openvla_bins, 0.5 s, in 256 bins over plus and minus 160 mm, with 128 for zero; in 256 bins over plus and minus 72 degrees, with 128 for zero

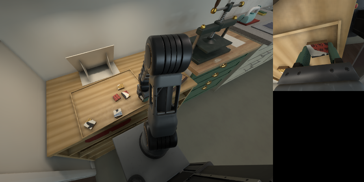R 50 42 759, 0 59 81, 49 70 -51, 53. Base. Head -27 54. Camera 666, 0 -59 -81

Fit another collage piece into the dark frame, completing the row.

139 102 115 128 101 91 137 128 128 128 128 128
